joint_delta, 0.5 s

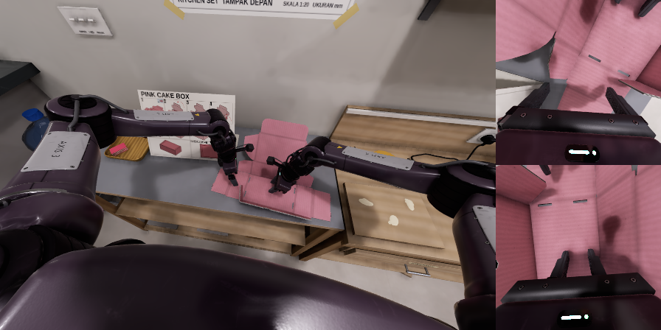R joints 77 27 -105 87 -50 0 61, 483 -13 17, 2 36 -93, 100 -5 0, 36. L joints 85 39 -109 93 -60 -6 70, 506 161 41, 10 -11 -99, -95 -30 -6, 110. Torso joints 755. Base. Head 13 54. Camera 125 17 656, 57 13 -81, 22 -98 0

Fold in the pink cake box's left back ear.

R494497496496505497498501 L514477485489500538393460 T498 B500500500
